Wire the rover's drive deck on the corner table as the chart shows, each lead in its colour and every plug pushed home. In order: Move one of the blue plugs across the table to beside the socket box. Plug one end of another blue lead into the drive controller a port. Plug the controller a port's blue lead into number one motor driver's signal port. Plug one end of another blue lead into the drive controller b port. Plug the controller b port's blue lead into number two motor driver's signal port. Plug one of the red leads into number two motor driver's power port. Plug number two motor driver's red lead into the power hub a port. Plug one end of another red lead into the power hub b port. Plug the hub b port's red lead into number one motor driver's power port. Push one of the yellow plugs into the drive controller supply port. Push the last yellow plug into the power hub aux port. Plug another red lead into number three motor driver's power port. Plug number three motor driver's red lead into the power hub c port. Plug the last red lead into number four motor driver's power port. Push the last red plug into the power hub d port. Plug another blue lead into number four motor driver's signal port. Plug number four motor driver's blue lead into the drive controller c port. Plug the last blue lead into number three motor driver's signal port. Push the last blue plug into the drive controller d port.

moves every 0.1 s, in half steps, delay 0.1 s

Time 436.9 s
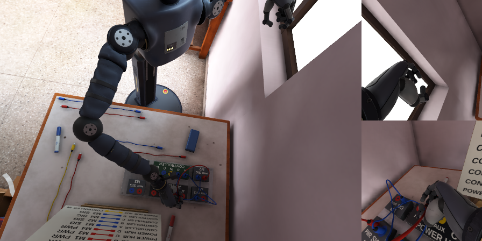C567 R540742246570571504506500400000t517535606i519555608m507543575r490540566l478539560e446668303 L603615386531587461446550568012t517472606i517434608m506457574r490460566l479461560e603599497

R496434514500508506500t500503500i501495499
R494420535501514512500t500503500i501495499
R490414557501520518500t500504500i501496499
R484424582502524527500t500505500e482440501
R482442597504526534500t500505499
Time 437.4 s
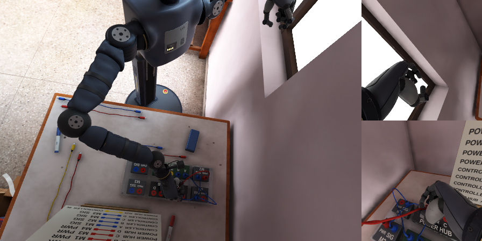C567 R537721257560580494491500400000t517539607i520550609m507543575r490540566l478539560e439651302 L603615386531587461446550568012t517472606i517434608m506457574r490460566l479461560e603599497

R483464605507528540500t500506499
R483484605510530541500t501506499i500497498
R483500601512528542500t501506499
R484512594515526544500t501507498e592486480
R484524590517526545500t501506495i501494495m500500499r500500499l500500499
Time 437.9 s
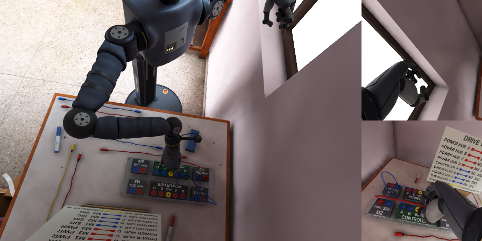C567 R530718284526596491466500406000t517541609i519551609m507543575r490540566l478539560e452645298 L603615386531587461446550568012t517472606i517434608m506457574r490460566l479461560e603598497

R485532586517526545500t503513491i503488491m500500497r500500497l501500497
R486542581521526542500t504518486i504482486
R485548577522524541500t504520486i504482486m500500497r500500497l501501497
R483558572525522543500m500500497r500500497l501500497e580540504
R482564568526522540500m500500497r500500497l500500498e579530508
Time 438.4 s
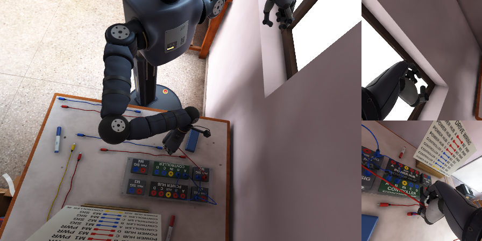C567 R524729305487599508446500416000t517542607i519551608m507544571r490540562l479540556e475651297 L604615386531587461446550568012t517472606i517434608m506457574r490460566l479461560e604598497

R482570566530522539500m500500497r500500497l500500498e577530513
R482572561530520537500m500500497r500500497l500500498e572532517
R484572553526518532500m500500497l500501498e562538519
R485568540522516525500m500500497r500501498l500501498e543546519
R488562529520512519500m500500497r500501498l500501498
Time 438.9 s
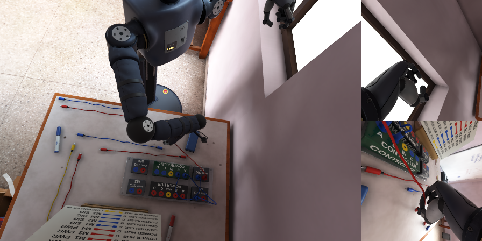C567 R519745320462586533433499426000t517542607i519551608m507544567r490540559l479540553e491658300 L604615386531587461446550568012t517472606i517434608m506457574r490460566l479461560e604598497

R489556520517510514500m500500497
R493546512511506509500m500501498r500501499l500501499
R494536508506504507500
R497526505504502505500m500501499r499501499
R499518502r499501499
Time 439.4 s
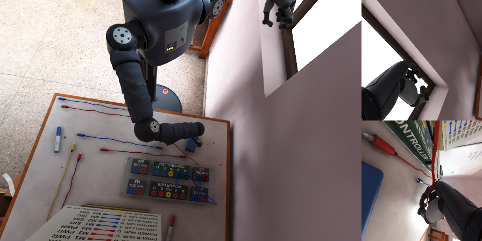C567 R517758325456577546428500431000t517542607i519551608m507545563r490541557l478541551e496671305 L604615386531587461446550568012t517472606i517434608m506457574r490460566l479461560e604598497

R498510501r499502499
hold
hold
hold
hold
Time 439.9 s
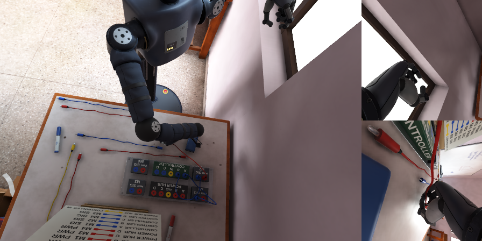C567 R517760325456577546428499431000t517542607i519551608m507545563r490543556l478542551e496672306 L603615386531587461446550568012t517472606i517434608m506457574r490460566l479461560e604598497

hold
hold
hold
R500500500502500499500t504519486
Rt502511492i502491491m500499503r500499502l500500501
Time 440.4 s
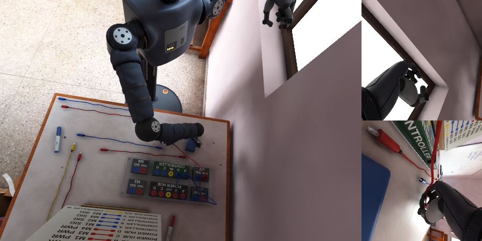C567 R517760325456577546428500431000t517542607i519551608m507545563r490543556l478542551e496672305 L603615386531587461446550568012t517472606i517434608m506457574r490460566l479461560e604598497

Rt501493498i499509498m500499506r500499504l501498505
Rt500483499i498518500m499499510r501497507
R500498500t499480502i497521501m499500509r500498508l501498506
R500492500500498500500r500499505
R498482501500496500500t500491501r500500502l500500503
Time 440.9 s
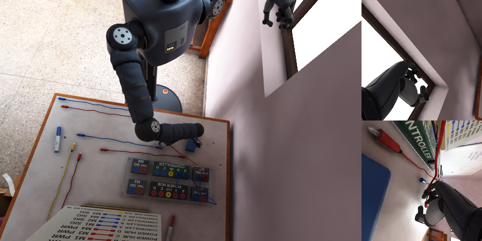C567 R517759325456577546428500431019t516524607i517571608m506544574r490540565l479539558e496672305 L604615386531587461446550568012t517472606i517434608m506457574r490460566l479461560e604598497

R494474502500492500500t500496499r500500501
R485466506501488502500r500500501
R477462513503486503500
R464468521503484503500i500501500e484474488
R453478524503484503500e485478490
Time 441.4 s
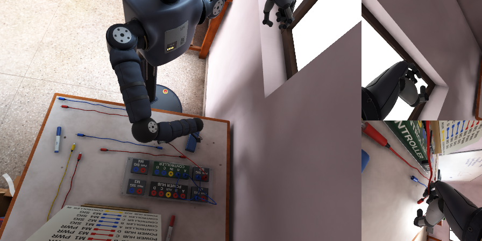C567 R511751327450576542436500423023t516520606i517573608m506544574r490540566l479539559e493666303 L604615386531587461446550568012t517472606i517434608m506457574r490460566l479461560e604598497

R455490525503484503500m501499500e486492494
R462498521502486501500
R479500512501490502500
R493500504
R500500500m499500500
